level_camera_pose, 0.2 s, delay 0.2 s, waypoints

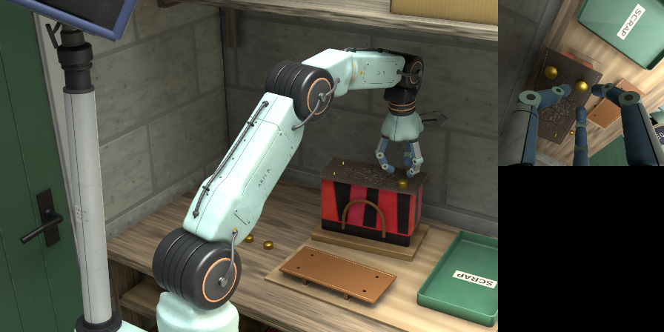R 331 749 1506, 7 99 8, -52 11 -85, 38, tips 0 -27 147, 23 13 147, -23 13 147. Base. Camera 990, -2 44 90, 100 5 0
R583687627507599508448511415038t500500500i500500500m500500500 B500500500

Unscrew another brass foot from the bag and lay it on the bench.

R583694627503600503445504416038m500500499
